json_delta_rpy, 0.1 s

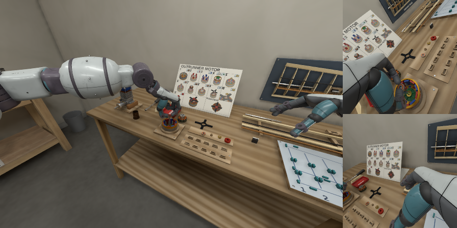R 773 -146 177, -18 65 -74, 97 26 -1, 119, tips 21 -14 152, 30 130 154, 6 130 155. L 720 306 80, -2 -1 -100, -86 50 2, 5, tips 24 -39 134, 27 -73 136, 9 -56 79. Base. Head 29 32. Camera 253 43 436, 74 40 -54, 48 -88 0

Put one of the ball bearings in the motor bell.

{"left": {"position": {"x": 0.0, "y": 0.0, "z": -2.4}, "grip": 0.00}}
